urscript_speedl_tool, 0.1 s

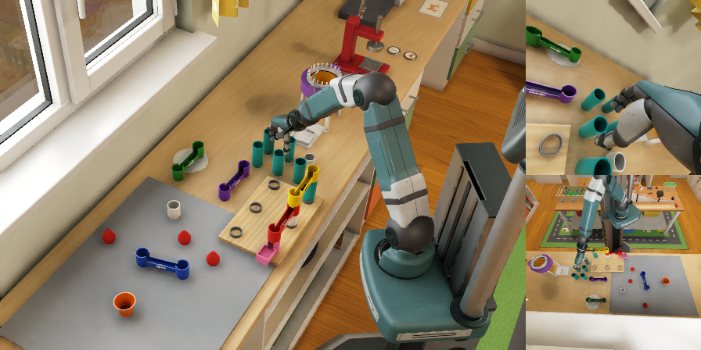R 123 1444 1623, 0 100 0, -47 0 88, 59, tips 15 9 125, 21 83 125, 4 84 126. Base. Camera 1573, 3 70 72, 100 -5 0

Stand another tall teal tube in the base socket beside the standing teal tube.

speedl(in_tool([0.000, 0.001, 0.106, 0.00, 0.00, 0.00]), a=5)
rq_move(115)
set_thumb([-0.003, 0.019, 0.000])
set_index([0.000, -0.019, 0.000])
set_middle([0.000, -0.019, 0.000])
set_base([0.000, 0.000, 0.00])
